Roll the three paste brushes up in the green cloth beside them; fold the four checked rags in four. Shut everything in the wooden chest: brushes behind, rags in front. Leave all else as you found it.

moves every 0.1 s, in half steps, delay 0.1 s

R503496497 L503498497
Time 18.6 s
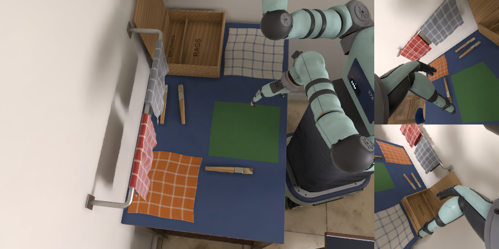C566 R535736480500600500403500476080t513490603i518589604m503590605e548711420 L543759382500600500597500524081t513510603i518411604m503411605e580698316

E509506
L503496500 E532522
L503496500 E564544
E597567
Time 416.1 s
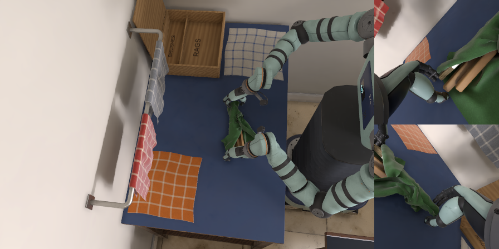C566 R520828413500600500400500495038t513514605i518565605m504565605e589793473 L518836357500600500600500505041t513487604i517434605m504434605e590812305

R502498504 L501498510
R504498503 L504496512
L504496512i501500500
R502496504 L503496510e490498503
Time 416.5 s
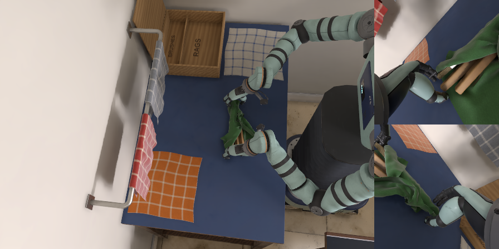C566 R521828414500600500400500495038t513514605i518565605m504565605e590793474 L518836360500600500600500505041t513487604i517434605m504434605e590813307

L503498508
R502498502 L503498506i500499500
hold
hold
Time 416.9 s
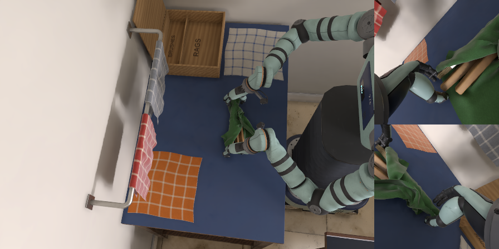C566 R521828414500600500400500495038t513514605i518565605m504565605e590794474 L519836361500600500600500505041t513487604i518434605m504434605e589813308

hold
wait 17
Rt500506500i500495500m500495500 Lt500495500i500505500m500505500
hold
Rt500506500i500495500m500495500 Lt500495500i500505500m500505500
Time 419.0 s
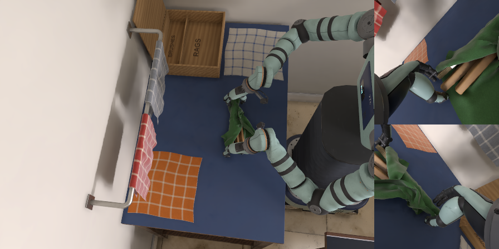C566 R521828414500600500400500495031t513517605i518561605m504562605e590794474 L519836361500600500600500505035t513484605i518437605m504438605e589813308

Rt500505500i500495500m500495500 Lt500496500i500505500m500505500
Rt500504500i500495500m500495500 Lt500496500i500505500m500505500
Rt500504500i500495500m500495500 Lt500496500i500505500m500505500
Rt500504500i500495500m500495500 Lt500495500i500505500m500505500
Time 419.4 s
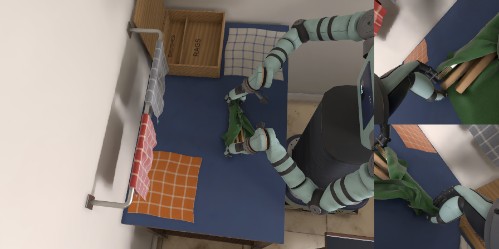C566 R521828414500600500400500495022t513522605i518556605m504556605e590794474 L519836361500600500600500505026t513481605i518441605m504443605e589813308

Rt500504500i500495500m500495500 Lt500495500i500505500m500505500
Rt500505500i500495500m500495500 Lt500495500i500505500m500505500
Rt500505500i500495500m500495500 Lt500495500i500505500m500505500
Rt500506500i500495500m500495500 Lt500495500i500505500m500505500
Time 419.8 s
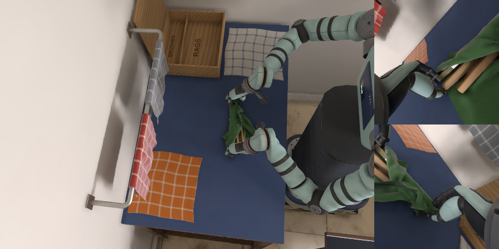C566 R521828414500600500400500495012t513526605i518551605m504551605e590794474 L519836361500600500600500505015t513475605i517447605m504449605e589813308

Rt500506500i500494500m500495500 Lt500495500i500506500m500505500
Rt500507500i500494500m500494500 Lt500495500i500506500m500505500
Rt500508499i500494499m500499499 Lt500495500i500506500m500505500
Rt500508499i500493498 Lt500495500i500506500m500504500
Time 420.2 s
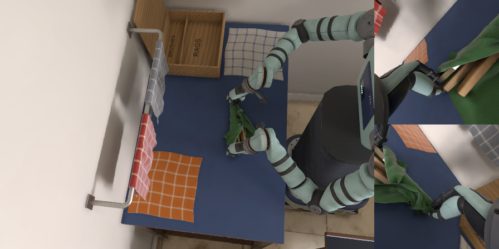C566 R521828414500600500400500495002t512531606i518545606m504546606e590793474 L518836361500600500600500505003t513470605i517453606m504455605e589813308

Rt500509499 Lt500494500i500506499m500504500
Rt501506498i499497499m500499500 Lt500494500i500507498m500505500
Rt501510496i499495498m500497499 Lt500494499
Rt502516495i499490497m500493499 Lt500495499i500501499m500500499
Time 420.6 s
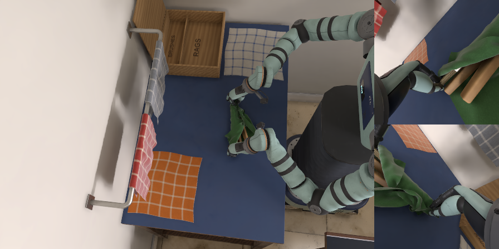C566 R521828414500600500400500495001t512532606i518544606m504547605e590793474 L519836361500600500600500505000t513466606i518458606m504459606e589813308

Rt502518494i499490496m500494498 Lt500497499
hold
Rt502514496i498493497m500496498 Lt501489496i499507497m500504498
Rt502513496 Lt501489497m500504499
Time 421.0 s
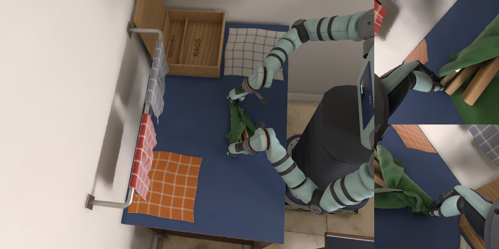C566 R521828414500600500400500495000t511533606i518544606m503545605e590793474 L519836361500600500600500505000t512466605i518459605m504459605e589813308

Rt502513496i499492497 Lt501489496i499507497
Rt502515496i500491497 Lt501496499i500499500m500499500
Rt503516495i500490496 Lt502497499i501498501m500498500
Rt502517494m501495498
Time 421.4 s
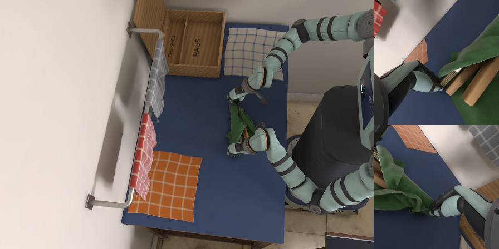C566 R521828414500600500400500495000t512533606i518544606m503545606e590793474 L519836361500600500600500505000t511466605i517460605m504459605e589813308

Rt502515495 Lt501495499i500501500m500500499
Rt502517495i497490496m501494498 Lt502488496i499508497m500505499
Lt502487495i499510496m500505498
Rt502515496i498491497m500495498 Lt502486495i499510496m500505498
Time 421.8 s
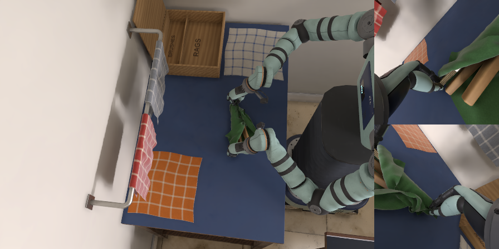C566 R521828414500600500400500495000t511534606i517544606m503545606e590793474 L519836361500600500600500505000t512464605i518459605m503460605e589813308

Rt502512496i500492497m500496498
Rt502511497
Rm501495498
Rt501513497
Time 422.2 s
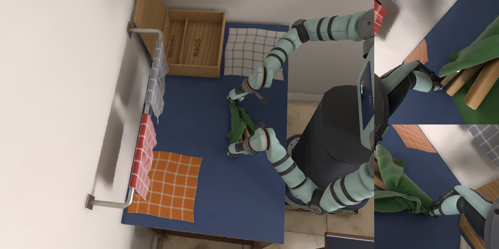C566 R521828414500600500400500495000t512532606i518542605m503544606e590794474 L518836361500600500600500505000t511463605i519460605m503460605e589813308

hold
Rt502514496
hold
Ri499494498
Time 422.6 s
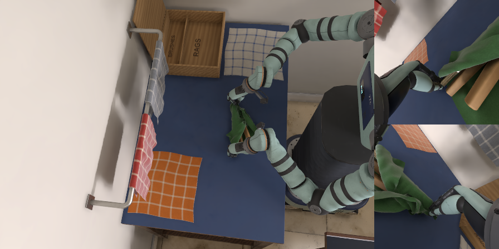C566 R521828414500600500400500495000t512532606i518541605m504543606e590793474 L519836361500600500600500505000t511463605i519460605m503460605e589813308

hold
hold
hold
Rt502515496
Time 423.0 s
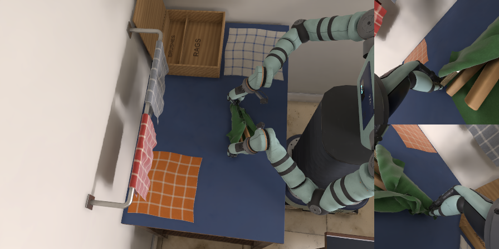C566 R521828414500600500400500495000t512532606i519541605m504543606e590793474 L519836361500600500600500505000t511463605i519460605m503460605e589813308

Rt502516496i498493497m500495498
Rt502517495i498492497
Rt502518495
Rt502514496i499493497m500495498
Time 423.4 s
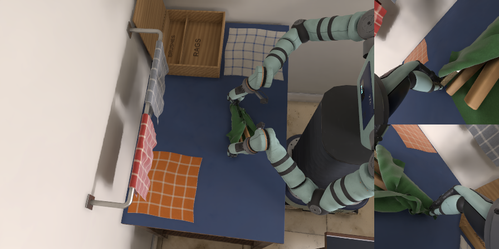C566 R521828414500600500400500495000t511532606i518542605m503544606e590793474 L519836361500600500600500505000t511463605i519460605m503460605e589813308

hold
Rm500496498
hold
hold
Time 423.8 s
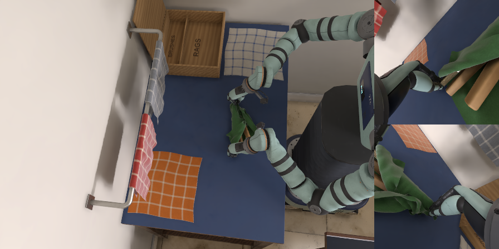C566 R521828414500600500400500495000t511532606i517541605m503543606e590794474 L519836361500600500600500505000t511463605i519460605m503460605e589813308

hold
hold
hold
hold
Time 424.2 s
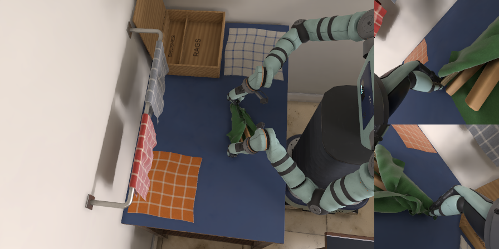C566 R521828414500600500400500495000t511532606i517541605m503543606e590793474 L519836361500600500600500505000t511463605i519460605m503460605e589813308

hold
hold
hold
hold
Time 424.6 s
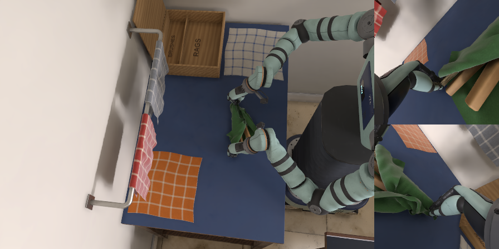C566 R521828414500600500400500495000t511532606i517541605m503543606e590793474 L519836361500600500600500505000t511463605i519460605m503460605e589813308

hold
hold
hold
hold
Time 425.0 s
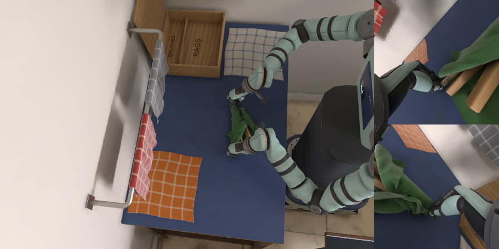C566 R521828414500600500400500495000t511532606i517541605m503543606e590793474 L519836361500600500600500505000t511463605i519460605m503460605e589813308

hold
hold
hold
hold
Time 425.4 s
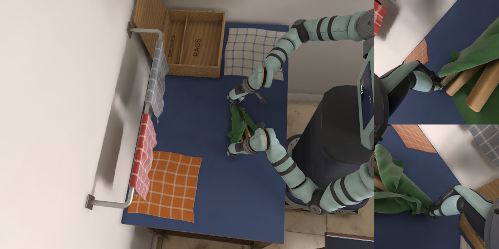C566 R521828414500600500400500495000t511532606i517541605m503543606e590793474 L519836361500600500600500505000t511463605i519460605m503460605e589813308

hold
hold
hold
hold
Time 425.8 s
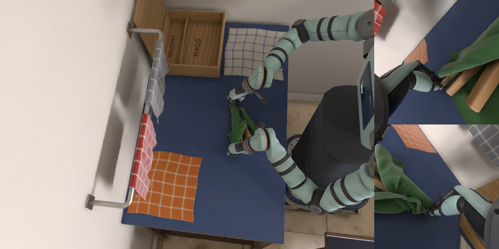C566 R521828414500600500400500495000t511532606i517541605m503543606e590793474 L519836361500600500600500505000t511463605i519460605m503460605e589813308

hold
hold
hold
hold
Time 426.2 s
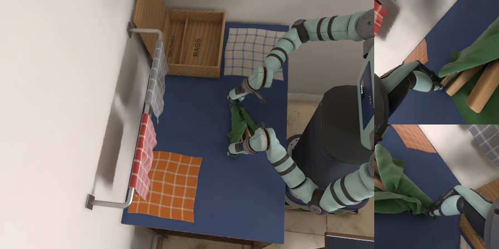C566 R521828414500600500400500495000t511532606i517541605m503543606e590793474 L519836361500600500600500505000t511463605i519460605m503460605e589813308

hold
hold
hold
hold
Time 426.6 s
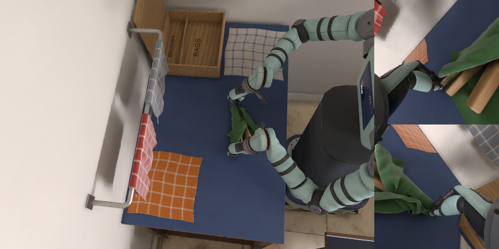C566 R521828414500600500400500495000t511532606i517541605m503543606e590793474 L519836361500600500600500505000t511463605i519460605m503460605e589813308

hold
hold
hold
hold
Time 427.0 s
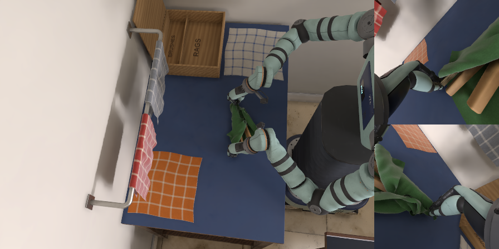C566 R521828414500600500400500495000t511532606i517541605m503543606e590793474 L519836361500600500600500505000t511463605i519460605m503460605e589813308

hold
Ri500494498
hold
hold
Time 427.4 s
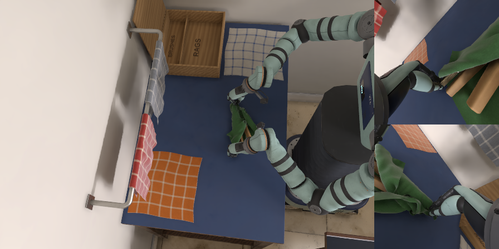C566 R521828414500600500400500495000t511532606i518541605m503543606e590793474 L519836361500600500600500505000t511463605i519460605m503460605e589813308

hold
Rt502515496m501496498
hold
Rt502516496i498493497
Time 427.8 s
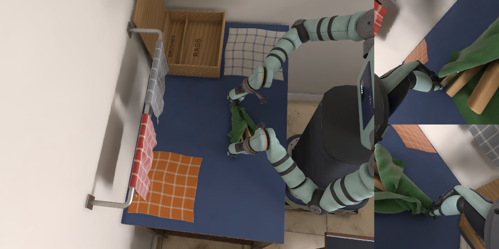C566 R521828414500600500400500495000t512532606i519541605m503543606e590793474 L519836361500600500600500505000t511463605i519460605m503460605e589813308

Rt502517495i498492497m500495498
Rt502518495
Rt502515496i499492497m500495498
Rt502513496i500493497m501496498
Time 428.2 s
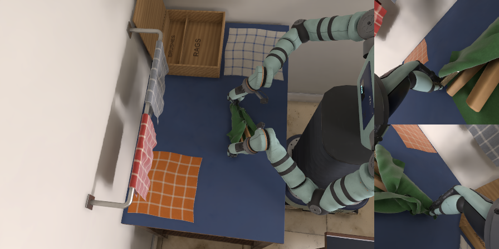C566 R521828414500600500400500495000t511532606i518542605m503543606e590793474 L519836361500600500600500505000t511463605i519460605m503460605e589813308

hold
hold
Rt502516496m500496498
Rt502517496i498494498m500495498
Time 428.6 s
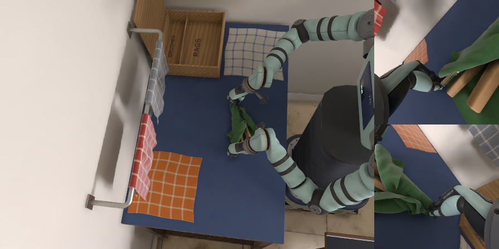C566 R521828414500600500400500495000t511531606i519540605m504543606e590793474 L518836361500600500600500505000t511463605i519460605m503460605e589813308

Rt502518495i498493497
hold
Rt502514496i499494497m500496498
Ri499494498
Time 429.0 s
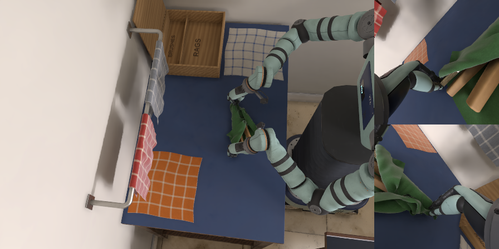C566 R521828414500600500400500495000t511533606i518542605m503544606e590793474 L519836361500600500600500505000t511463605i519460605m503460605e589813308

Lt501500500i499498501m501498501
hold
hold
Lt501493498i499506498m500503499
